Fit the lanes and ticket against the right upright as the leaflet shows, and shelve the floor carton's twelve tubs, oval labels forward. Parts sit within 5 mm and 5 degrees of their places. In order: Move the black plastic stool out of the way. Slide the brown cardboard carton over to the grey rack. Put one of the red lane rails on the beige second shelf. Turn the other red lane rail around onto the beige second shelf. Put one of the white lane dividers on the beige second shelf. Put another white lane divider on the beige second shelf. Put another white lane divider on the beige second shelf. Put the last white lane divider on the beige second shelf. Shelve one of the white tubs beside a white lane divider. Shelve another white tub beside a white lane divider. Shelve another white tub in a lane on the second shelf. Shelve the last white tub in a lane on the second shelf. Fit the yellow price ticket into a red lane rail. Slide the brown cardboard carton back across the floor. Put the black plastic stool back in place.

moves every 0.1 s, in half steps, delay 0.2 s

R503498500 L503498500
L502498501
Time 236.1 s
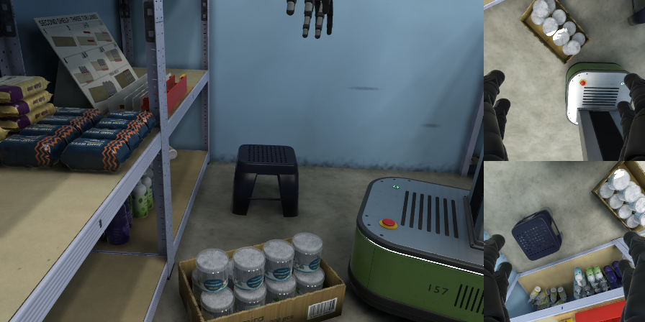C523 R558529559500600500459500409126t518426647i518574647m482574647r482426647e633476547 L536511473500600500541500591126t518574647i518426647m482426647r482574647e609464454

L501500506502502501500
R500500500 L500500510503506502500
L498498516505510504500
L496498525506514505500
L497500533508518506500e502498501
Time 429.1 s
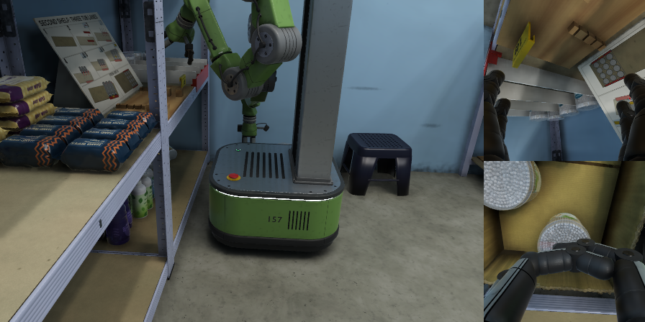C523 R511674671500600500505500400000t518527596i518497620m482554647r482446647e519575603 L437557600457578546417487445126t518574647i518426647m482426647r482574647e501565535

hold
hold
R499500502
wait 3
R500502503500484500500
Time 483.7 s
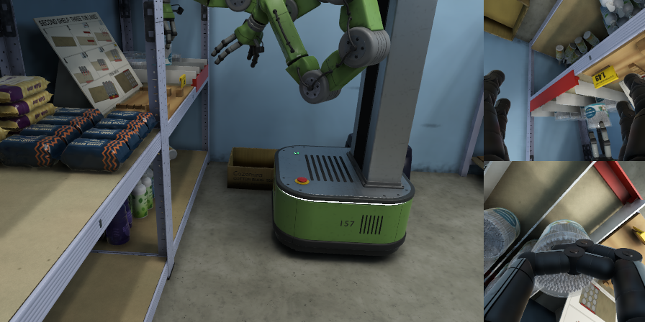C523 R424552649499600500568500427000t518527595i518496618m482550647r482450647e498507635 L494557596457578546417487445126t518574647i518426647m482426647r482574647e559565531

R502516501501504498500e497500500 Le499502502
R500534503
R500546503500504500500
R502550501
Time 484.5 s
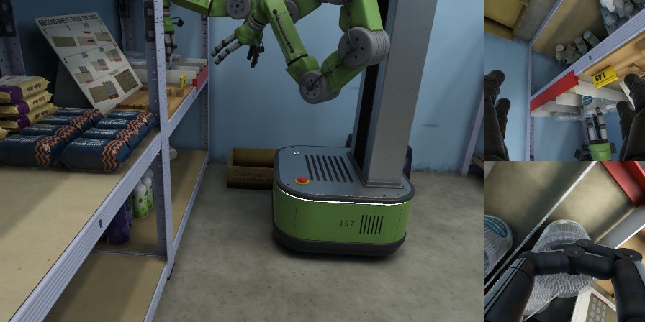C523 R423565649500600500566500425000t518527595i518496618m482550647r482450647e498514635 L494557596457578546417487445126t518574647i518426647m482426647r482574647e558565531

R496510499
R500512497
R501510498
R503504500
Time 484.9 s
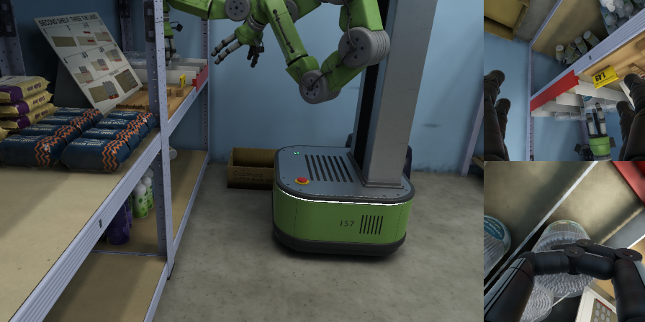C523 R422569650500600500566500425000t518527595i518496618m482550647r482450647e497516635 L494557596457578546417487445126t518574647i518426647m482426647r482574647e559565531

R503500500
hold
hold
Rt500502508m500506500r500494500
Rm500509500r500491500
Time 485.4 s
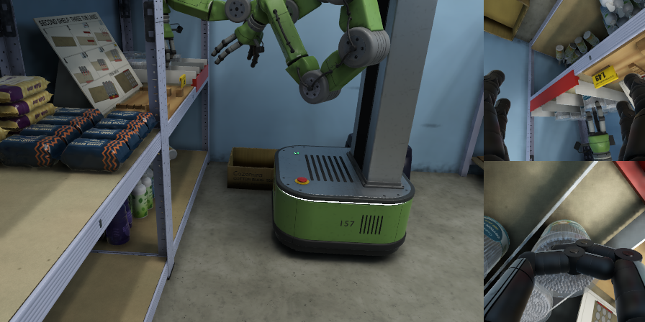C523 R422570650500600500566500425000t518527596i518496618m482550647r482450647e497517635 L494557596457578546417487445126t518574647i518426647m482426647r482574647e559565531

Rm500510500r500490500
R501500498m500505500r500495500
Rm500498500r500501500
Rt500501507i500492491m500496500r500504500
Rt500500505m500496500r500504500
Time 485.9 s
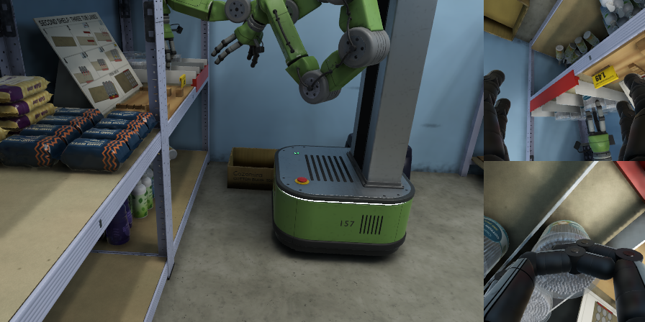C523 R422570649500600500566500425000t518528596i518497618m482559647r482441647e498517635 L494557596457578546417487445126t518574647i518426647m482426647r482574647e558565531

Rt500500503i500491491
Rt500499503
hold
Rt500500503
Rt500501504
R503494500i500491490
R504468501
R512446504502504501500
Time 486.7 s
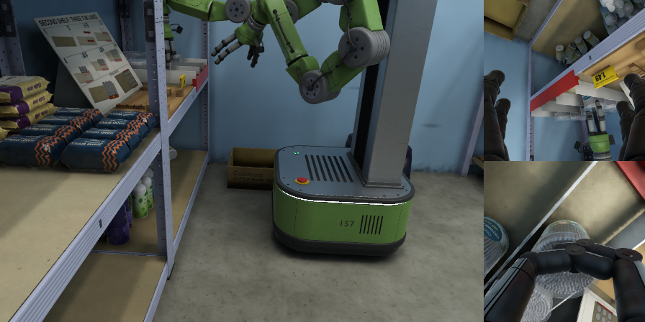C523 R422570649500600500566500425000t518527596i518497619m482555647r482445647e498517635 L494557596457578546417487445126t518574647i518426647m482426647r482574647e558565531

R541452519505518504500t500501503i500491490
R573474534508532506500
R596486542510542510500
R610486548510548513500
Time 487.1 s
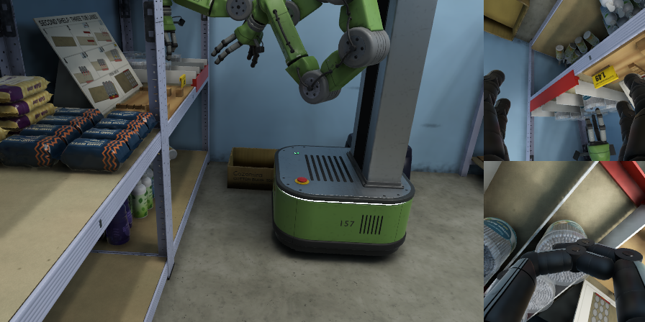C523 R426562651498600502562503422000t518527596i518497620m482555647r482445647e501516635 L494557596457578546417487445126t518574647i518426647m482426647r482574647e558565531

R619486552512552514500
R624486556511554516500
R627490558509558517500
R627496561505560519500e605538493 Le500502500
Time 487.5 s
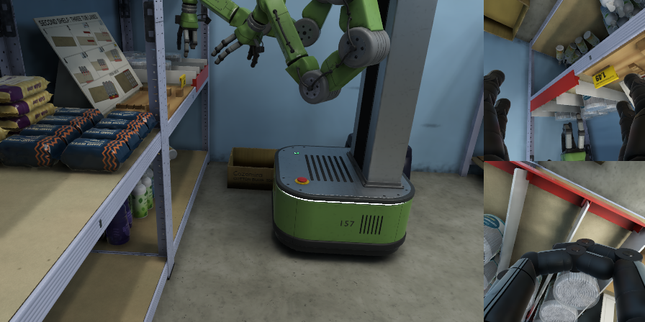C523 R447559662489599511532514406000t518527596i518497620m482555647r482445647e521530635 L494557596457578546417487445126t518574647i518426647m482426647r482574647e558565531

R618520557498562516500
R605554551486566515500
R582590541477568510500e556560503
R559616531469566504500e539554505 Le498502503
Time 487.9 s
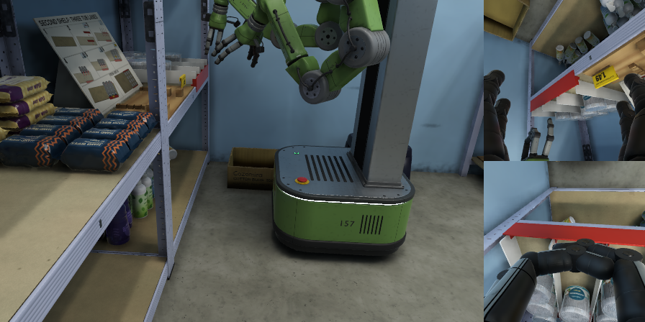C523 R473559675481596521488519403000t518527596i518497620m482555647r482445647e544541634 L494557596457578546417487445126t518574647i518426647m482426647r482574647e558565531

R546630526466564499500
R544632524465564496500
R548626520471564495500
R555624515476562494500
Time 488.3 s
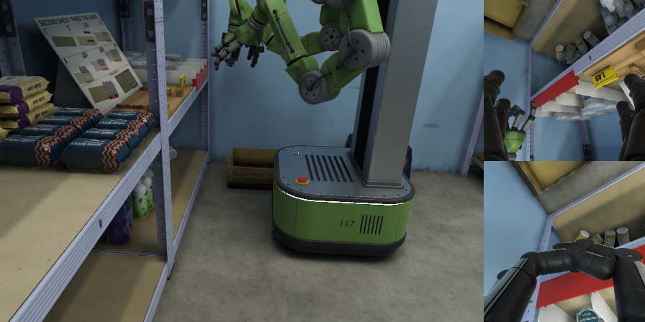C523 R487582682484598509442498418000t518527596i518497620m482555647r482445647e553554636 L494557596457578546417487445126t518574647i518426647m482426647r482574647e558565532

R564620512481560492500
R571614510485558493500
R579610506491558493500
R586608501496556492500
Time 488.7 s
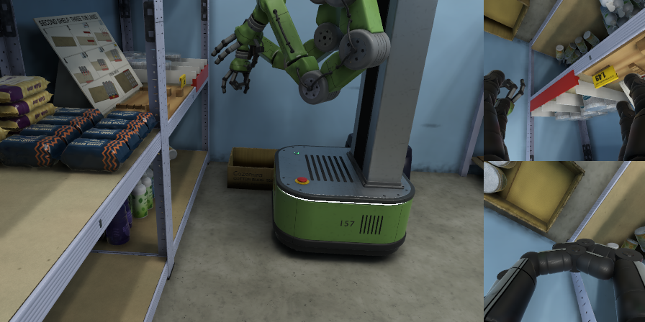C523 R498609685490599495412489454000t518527596i518497620m482555647r482445647e558566636 L494557596457578546417487445126t518574647i518426647m482426647r482574647e558565532

R590604499502554491500
R591602497502554491500
R590600499503554492500
R591602500503552492500
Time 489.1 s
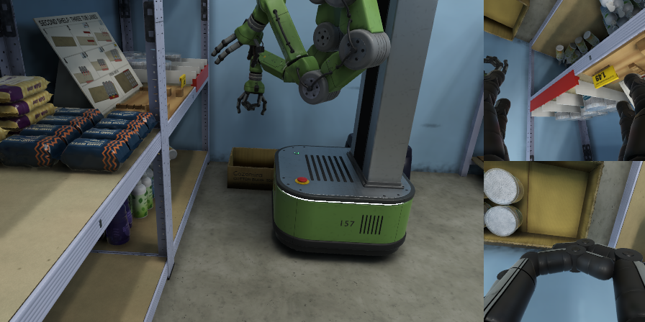C523 R516633686493600494400493494000t518527596i518497620m482555647r482445647e567574629 L494557596457578546417487445126t518574647i518426647m482426647r482574647e558565532

R591602500503552492500
R590600499505552494500
R580588499505548494500
R567574499505540494500
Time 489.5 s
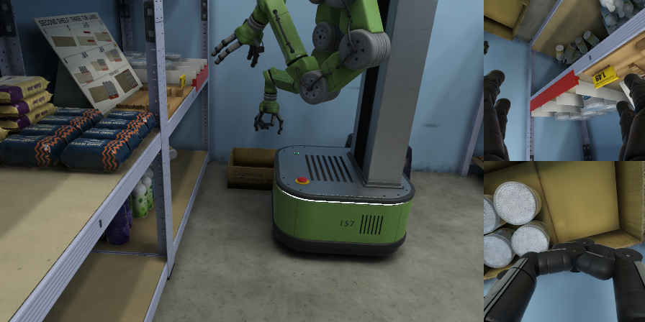C523 R536655686497600496406498533000t518527596i518497620m482555647r482445647e573578622 L494557596457578546417487445126t518574647i518426647m482426647r482574647e558565532

R550552501504528495500
R532532502504518498500
R517516501
hold
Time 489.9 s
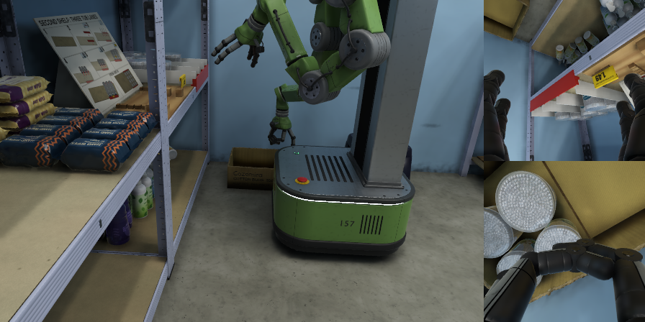C523 R550671686499600498420501560000t518527596i518497620m482555647r482445647e574579620 L494557596457578546417487445126t518574647i518426647m482426647r482574647e558565532

R502500501501500498500
hold
hold
R500506500
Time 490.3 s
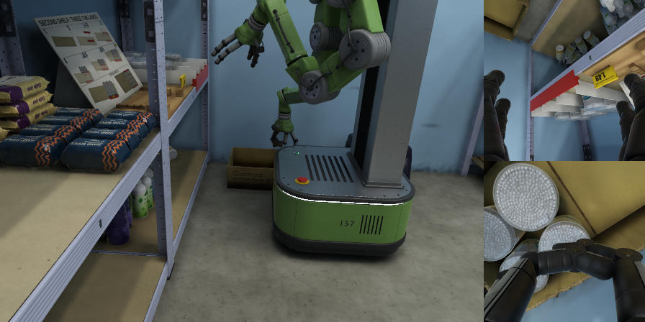C523 R552674686500600499422500563000t518527596i518497620m482555647r482445647e574579620 L494557596457578546417487445126t518574647i518426647m482426647r482574647e558565532

R497518500
R497526500
R498528499503502500500
R498532499
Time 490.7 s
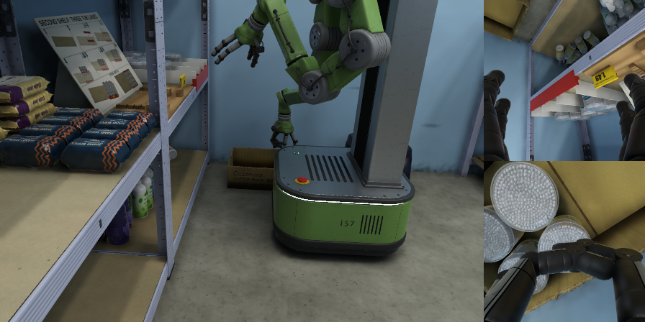C523 R552676686500600499422501563000t518527596i518497620m482555647r482445647e573580621 L494557596457578546417487445126t518574647i518426647m482426647r482574647e558565532

R500536497
R500534500
R501528498
R500518500
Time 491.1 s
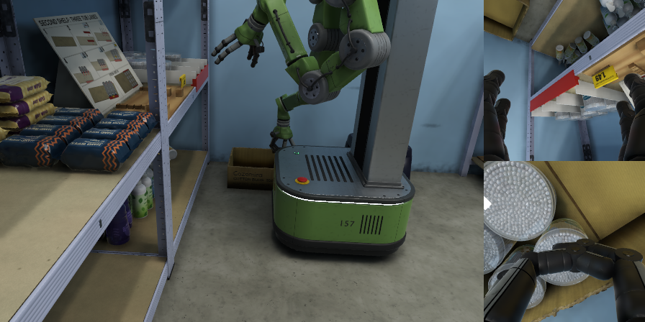C523 R552683686501600500423500564000t518527595i518497620m482555647r482445647e572580624 L494557596457578546417487445126t518574647i518426647m482426647r482574647e558565532

R502508501
R500504500
R500500500
hold
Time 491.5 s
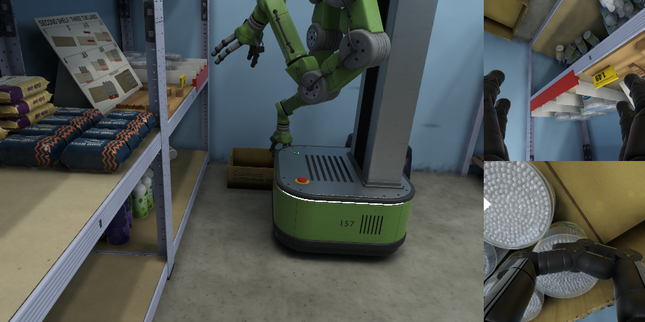C523 R552687686501600500423500564000t518527595i518497620m482555647r482445647e572580627 L494557596457578546417487445126t518574647i518426647m482426647r482574647e558565532

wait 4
R498498499
hold
hold
R500500500
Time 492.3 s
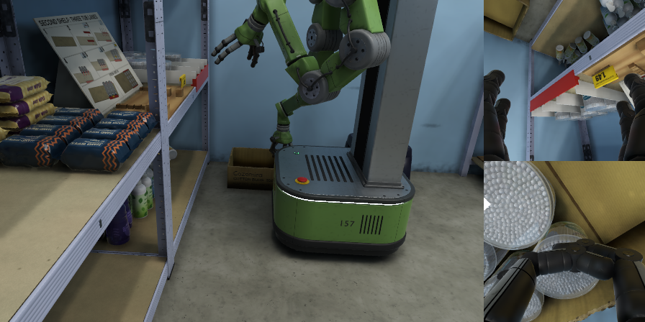C523 R552688686500600501423500564000t518527595i518497620m482555647r482445647e572580627 L494557596457578546417487445126t518574647i518426647m482426647r482574647e558565532

Rm500483500r500517500
hold
Rm500483500r500517500
Rm500483499r500517499
hold
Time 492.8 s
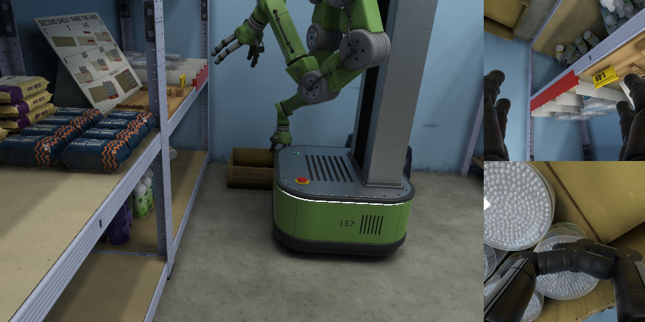C523 R552688686500600501423500564000t518527595i518497619m482549647r482451647e571580627 L494557596457578546417487445126t518574647i518426647m482426647r482574647e558565532

Rt500501504
Rr500516500
Rt500502505
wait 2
R500460500
R500418500
R500386500
R497370500500496500500
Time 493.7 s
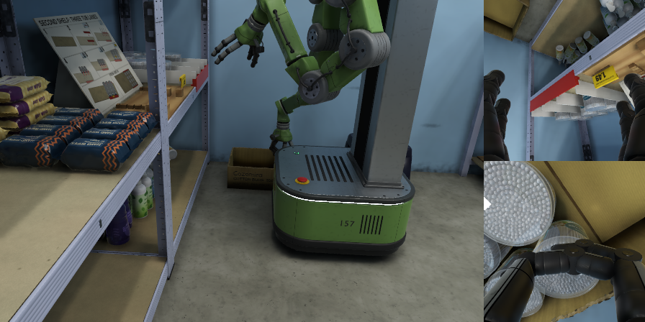C523 R552682686500600501423500564000t518527595i518496618m482549647r482450647e572580625 L494557597457578546417487445126t518574647i518426647m482426647r482574647e558565532

R482366501500484500500
R463374502500470500500
R438390502500450500500
R418402502501434498500
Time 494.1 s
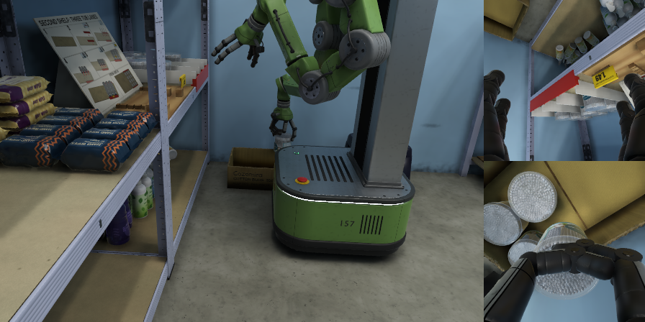C523 R549656686500600502418499557000t518527596i518497619m482549647r482450647e575578615 L494557596457578546417487445126t518574647i518426647m482426647r482574647e558565532

R410410501501428498500
R410412501503426500500
R408410501503426500500
R408410501503426500500e463470545 Le500502500
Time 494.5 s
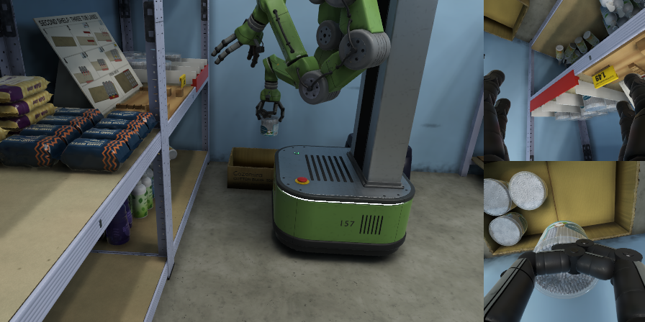C523 R532636687500600503401499514000t518527596i518497618m482549647r482450647e575575619 L494557596457578546417487445126t518574647i518426647m482426647r482574647e558565532

R408408501503426500500
R410406501503426500500
R414400499505428504500
R420392499508432509500
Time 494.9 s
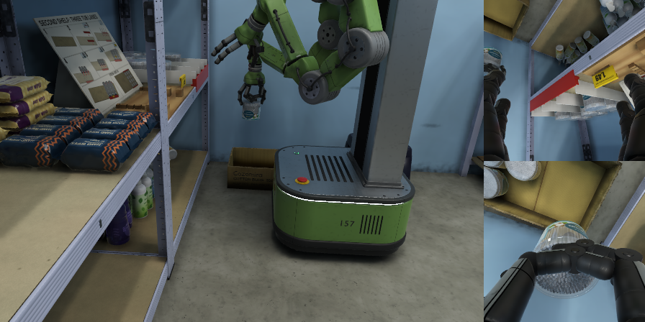C523 R513617687498600506408501460000t518527596i518497619m482549647r482450647e567570627 L494557596457578546417487445126t518574647i518426647m482426647r482574647e558565532

R428386497512436514500
R438380498514438521500
R450376496516444525500
R455370496519450528500
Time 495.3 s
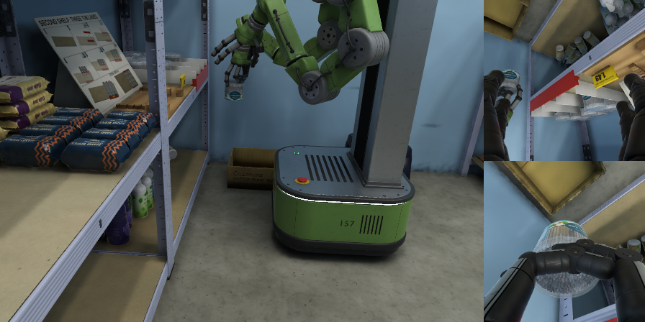C523 R496594687488599510438500421000t518527596i518497618m482549647r482450647e558562634 L494557596457578546417487445126t518574647i518426647m482426647r482574647e558565532

R458370495521454532500
R461374492524456531500
R450384476525452520500
R435402457525448504500
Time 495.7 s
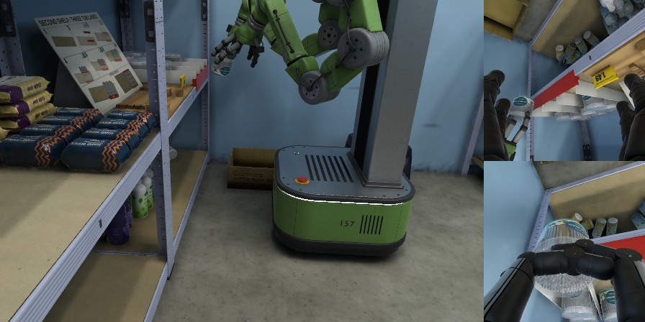C523 R485567686463592514471503404000t518527595i518496618m482549647r482450647e556556636 L494557596457578546417487445126t518574647i518426647m482426647r482574647e558565532

R419440435519446482500
R410474414511446463500
R410494404504448455500
R414502405502450456500
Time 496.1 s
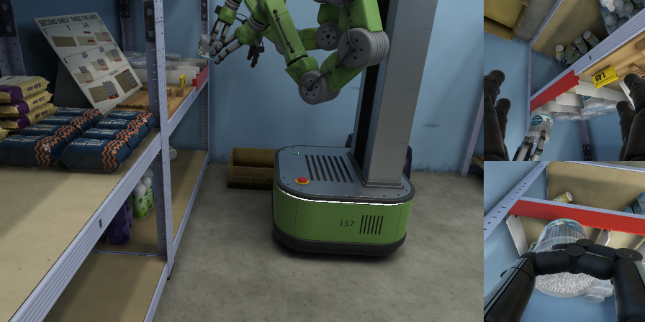C523 R470551675461591512510517402000t518527596i518497619m482549647r482450647e547545638 L494557596457578546417486445126t518574647i518426647m482426647r482574647e558565532

R422504414498452460500
R432504424493458467500
R450500443493470477500
R468500463495480486500
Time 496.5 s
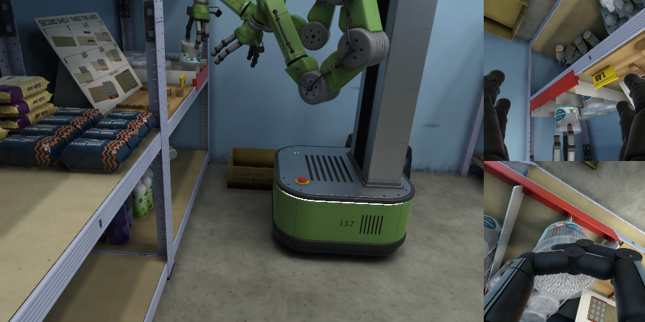C523 R453551656490599503549508413000t518527595i518496618m482549647r482450647e528525635 L494557596457578546417486445126t518574647i518426647m482426647r482574647e558565532

R485500481498490493500
hold
R501498498
hold
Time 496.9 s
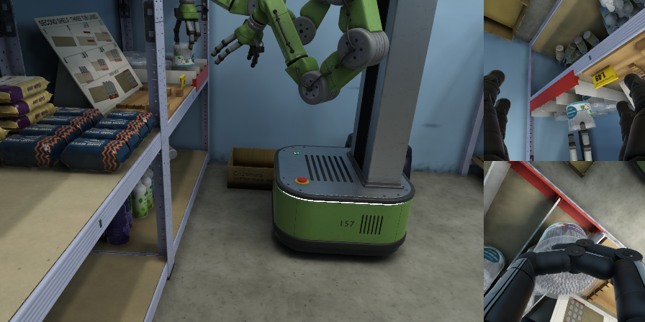C523 R447552649501600500560499420000t518527596i518497619m482549647r482450647e518515633 L494557596457578546417487445126t518574647i518426647m482426647r482574647e558565532

hold
R502518501498500506500
R502538501497500508500
R503550500496500505500e512542501
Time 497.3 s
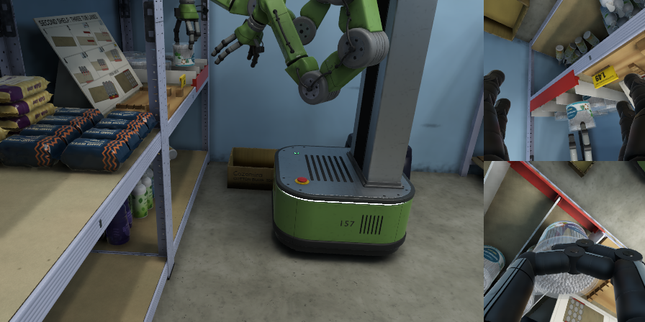C523 R447552648500600500560500420000t518527596i518497618m482549647r482450647e518515633 L494557596457578546417487445126t518574647i518426647m482426647r482574647e558565532

R501550498e511528499
R500544500e507520498
R498534499e503516500
R496522499
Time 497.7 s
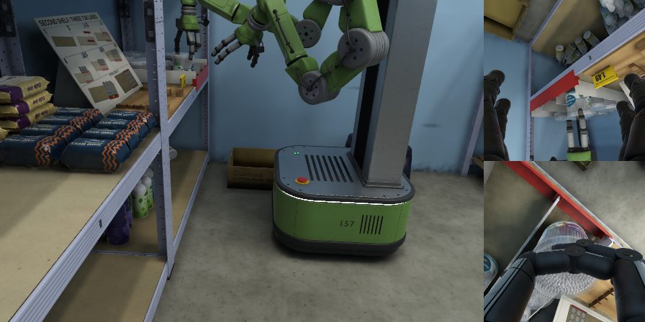C523 R447563648497600498560500420000t518527596i518497619m482549647r482450647e520523633 L494557596457578546417487445126t518574647i518426647m482426647r482574647e558565532

R496514499
R496510499
R498512499
R500508500
